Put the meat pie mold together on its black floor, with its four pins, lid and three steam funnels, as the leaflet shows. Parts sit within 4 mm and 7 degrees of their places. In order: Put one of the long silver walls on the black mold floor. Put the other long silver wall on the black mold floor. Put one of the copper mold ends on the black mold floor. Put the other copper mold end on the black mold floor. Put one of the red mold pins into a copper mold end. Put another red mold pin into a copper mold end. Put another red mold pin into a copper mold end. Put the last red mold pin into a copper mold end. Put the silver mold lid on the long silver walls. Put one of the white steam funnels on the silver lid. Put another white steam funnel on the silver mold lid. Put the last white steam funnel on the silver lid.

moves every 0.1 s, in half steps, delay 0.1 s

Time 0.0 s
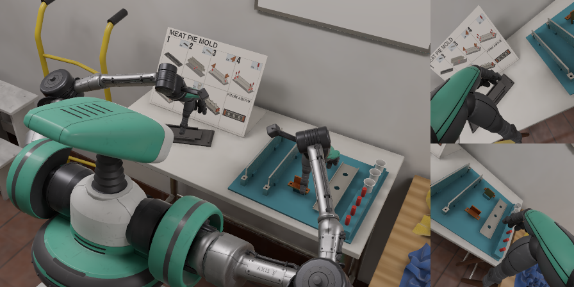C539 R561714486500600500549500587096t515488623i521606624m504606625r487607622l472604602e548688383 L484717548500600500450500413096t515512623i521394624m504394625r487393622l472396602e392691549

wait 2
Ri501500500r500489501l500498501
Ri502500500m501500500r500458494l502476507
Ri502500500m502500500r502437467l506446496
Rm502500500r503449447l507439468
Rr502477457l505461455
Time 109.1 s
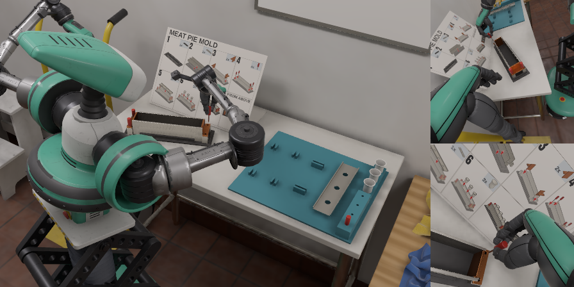C539 R494748608498600501531500595005t516535624i523552625m506557625r490542559l478540554e520702504 L383717637494597476403500522096t515512623i521394624m504394625r487393622l472396602e320708597

hold
R500502498504500500500
R499506494508500499500
R497508494510500499500
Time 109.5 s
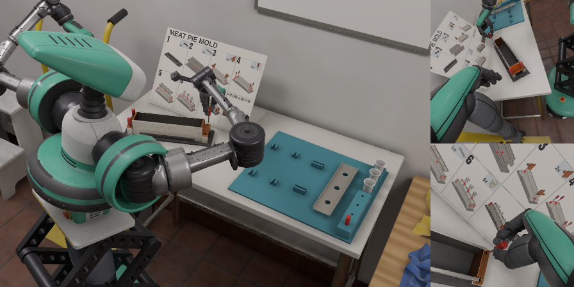C539 R494748607498600503531498595005t515534624i523552625m506557625r490542559l478540554e521703504 L383717637494597476403500522096t515512623i521394624m504394625r487393622l472396602e320708597

R495506494510500501500
R498506496
R500506498
R500506500
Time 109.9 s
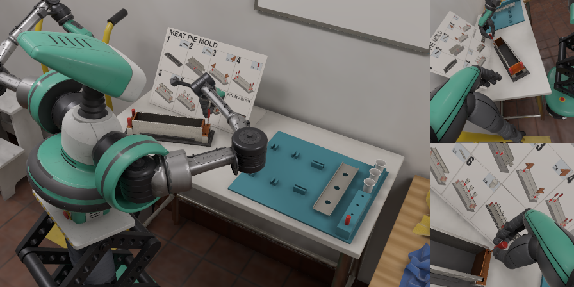C539 R493750606498600508531493595005t515534624i523552625m506557625r490542559l478540554e522705501 L383717637494597476403500522096t515512623i521394624m504394625r487393622l472396602e320708597

R500506500
R500506500
R500504500
R500506500
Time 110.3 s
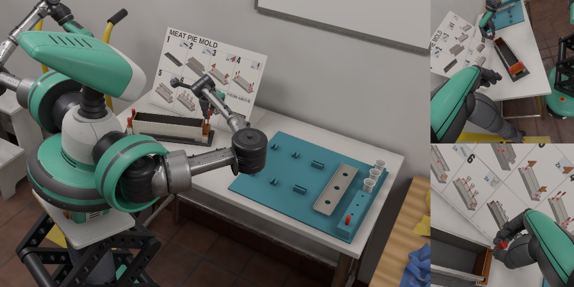C539 R493751607498600508531493595005t515534624i523552625m506557625r490542559l478540554e522706501 L383717637494597476403500522096t515512623i521394624m504394625r487393622l472396602e320708597

R500508500
R500510500
R500510498
R500506498
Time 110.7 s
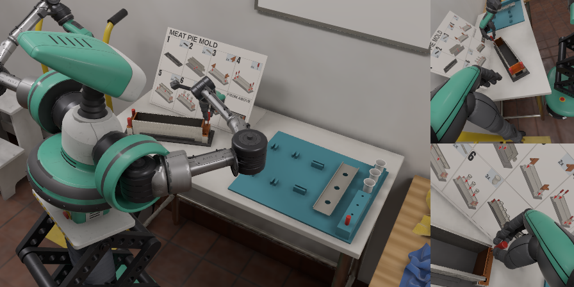C539 R493753607498600508531493595005t515534624i523552625m506557625r490542559l478540554e522706501 L383717637494597476403500522096t515512623i521394624m504394625r487393622l472396602e320708597

hold
hold
R500506500
R500510500
R500512500
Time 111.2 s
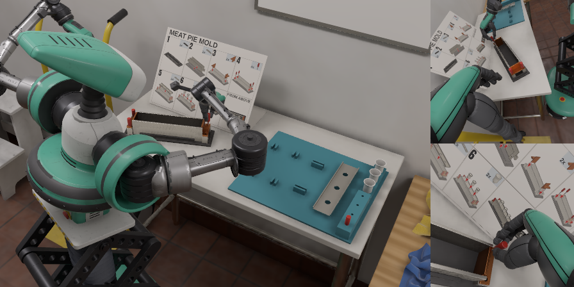C539 R493754606498600508531493595005t515534624i523552625m506557625r490542559l478540554e522707501 L383717637494597476403500522096t515512623i521394624m504394625r487393622l472396602e320708597

R500514500
R500514500e498498502
R500512500t499504499m500497498
Rt500501500m500499500
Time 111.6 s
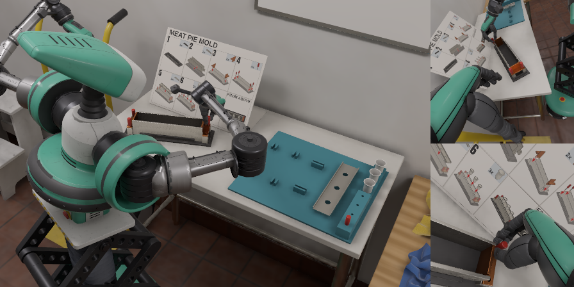C539 R493757607498600508531493595005t515534624i523552625m506557625r490542559l478540554e522708501 L383717637494597476403500522096t515512623i521394624m504394625r487393622l472396602e320708597

R500504498t500499500i500501500m500501500
Rt500499500i500502500m500501500
Rt500498500i500502500m500502500
Rt500497500i500503500m500502500
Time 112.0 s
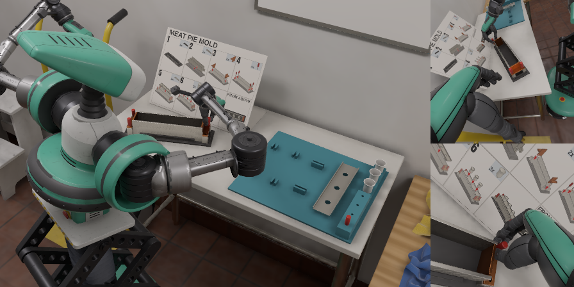C539 R493758607497600508531493595008t515533624i523553625m506558625r490542559l478540554e522708501 L383717637494597476403500522096t515512623i521394624m504394625r487393622l472396602e320707597

Rt500494500i500507500m500505500r500500501l500500501
Rt500494500i500509500r500499503l500499502
Rr500498503l501499504
Rt501497500r500498503l501499504
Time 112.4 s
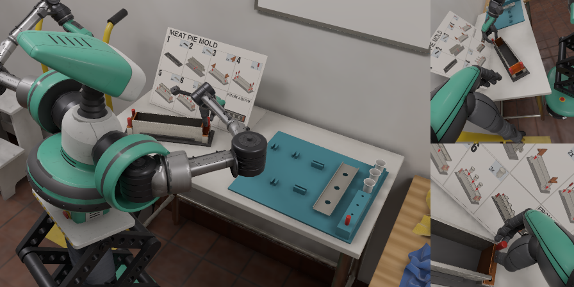C539 R493758606497600508531493595018t515528624i523560625m506562625r490541560l478540555e522708501 L383717637494597476403500522096t515512623i521394624m504394625r487393622l472396602e320707597

R500494500m501501500r500499503
R498474500
R502452496500502500500t501496500i500504500m500504500l500500501
R518448476500506500500r500501501
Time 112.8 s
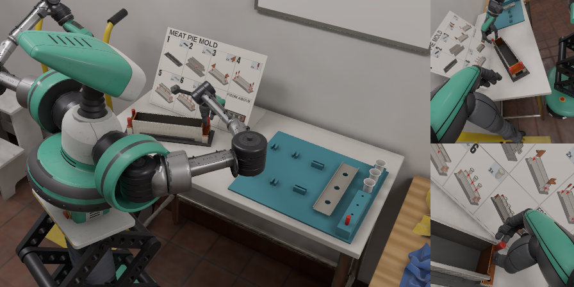C539 R493756607498600508531493595023t515526624i523564625m506564625r490539564l479539559e522707501 L383717637494597476403500522096t515512623i521394624m504394625r487393622l472396602e320707597

R538460454498510500500t500499500r500501501
R556476435498512500500t500503500m500501500e518486434
R569492422498516500500r500500501e519492416
R573500417498518500500e514498410
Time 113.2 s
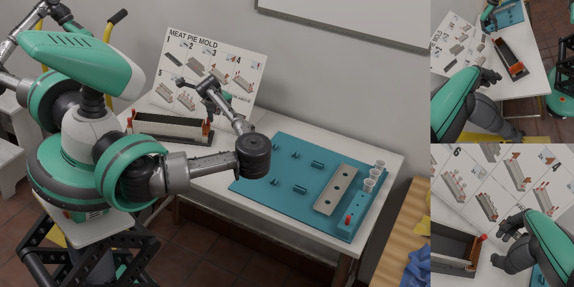C539 R501748598498600508537493593029t516524624i523567625m506567625r490540565l478539559e525703491 L383717637494597476403500522096t515512623i521394624m504394625r487393622l472396602e320708597

R573500417498516500500t499501500e506500413
R573500417496516500500e502502409
R573500415498516500500e495502416
R571500415498516500500e490504413
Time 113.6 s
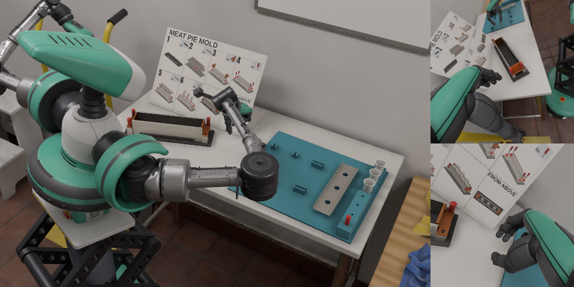C539 R515748582499600507547494588027t515526624i523568625m506568625r490540566l478539559e526703472 L383717637495597476403500522096t515512623i521394624m504394625r487393622l472396602e320708597

R571500417496518500500e487502417
R573500417496518500500e481502425
R573500417498516500500e477504426
R571500417498516500500e474500430
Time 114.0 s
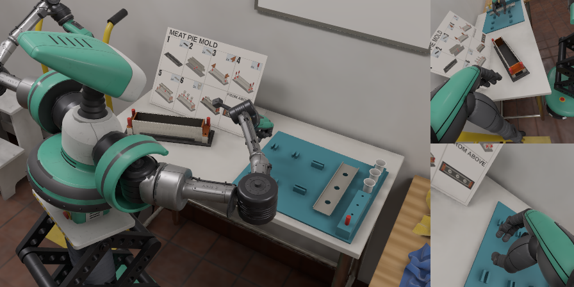C539 R531748564500600506558495581026t515526624i523568625m506568625r490540566l478539559e523704453 L383717637494597476403500522096t515512623i521394624m504394625r487393622l472396602e320708597

R571502417496518500500
R573496417498518500500
R571502415498516500500
R571500415498516500500
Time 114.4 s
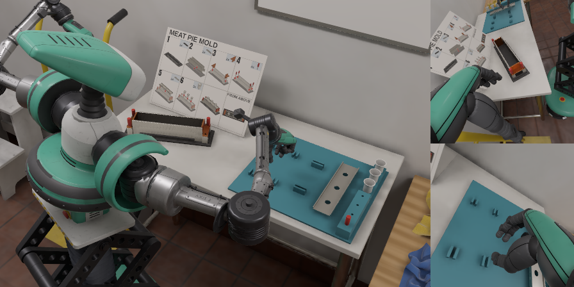C539 R548748544500600505570496572026t515526624i523568625m506568625r490540566l478539559e517705439 L383717637494597476403500522096t515512623i521394624m504394625r487393622l472396602e320707597

R571500417498518500500
R573498417498518500500
R571500417498516500500
R571500417498516500500
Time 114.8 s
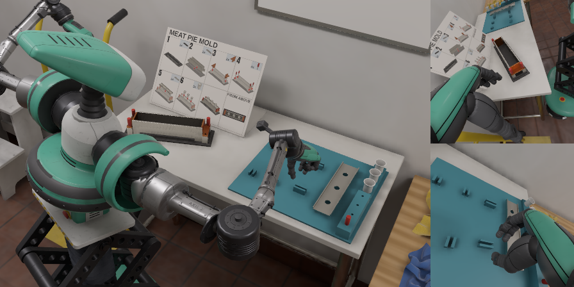C539 R564748525500600504578497562026t515526624i523568625m506568625r490540566l478539559e511706430 L383717637494597476403500522096t515512623i521394624m504394625r487393622l472396602e320707597

R571500417498518500500
R571500417498518500500
R571500417498516500500
R569498422498516500500
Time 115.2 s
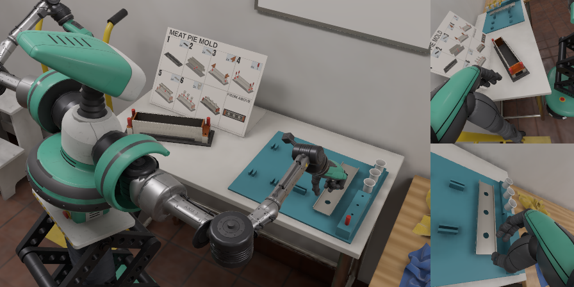C539 R580748507500600502586499552026t515526624i523568625m506568625r490540566l478539559e508706426 L383717637494597476403500522096t515512623i521394624m504394625r487393622l472396602e320707597

R564500426498516500500
R546508448498512498500
R526514472
R509512489
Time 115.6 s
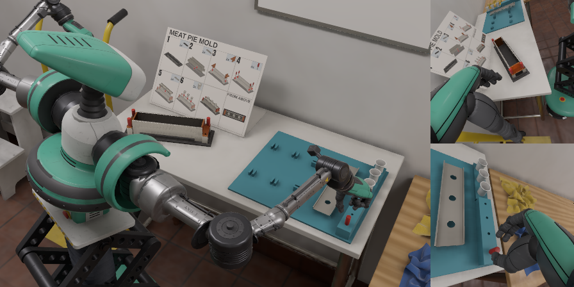C539 R593748493500600501590500543026t515526624i523568625m506568625r490540566l478539559e507706425 L383717637494597476403500522096t515512623i521394624m504394625r487393622l472396602e320707597

R502504498500502500500
hold
hold
R500516502
